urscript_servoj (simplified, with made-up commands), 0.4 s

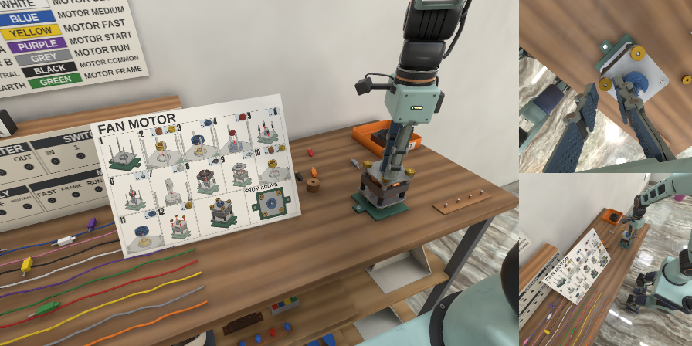R joints -14 19 -44 124 20 43 77, 375 -161 147, 0 -1 -100, 87 -50 1, 26. Torso joints 405. Base. Camera 16 244 489, 77 -24 -59, -33 -94 -6
servoj([-0.2443, 0.3391, -0.7669, 2.1723, 0.3411, 0.7444, 1.3440])
rq_move(208)
set_torso([0.405])
set_base([0.000, 0.000, 0.0000])

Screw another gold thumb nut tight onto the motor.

servoj([-0.0599, 0.2941, -0.5482, 2.1725, 0.2187, 0.7226, 0.4915])
